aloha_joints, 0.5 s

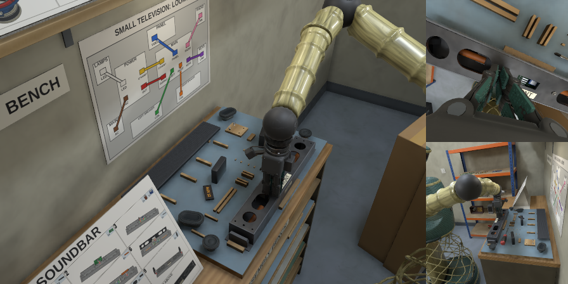R joints 116 38 62 120 103 71 91, 614 -88 87, 0 0 -100, -27 -96 0, 8. Torso joints 571. Base. Camera 631 727 897, 15 -77 -62, -98 -18 -1
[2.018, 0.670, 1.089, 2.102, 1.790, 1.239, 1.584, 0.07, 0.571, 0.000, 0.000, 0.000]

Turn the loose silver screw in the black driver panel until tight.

[2.078, 0.621, 1.015, 2.076, 1.837, 1.175, 2.611, 0.00, 0.569, 0.000, 0.000, 0.000]
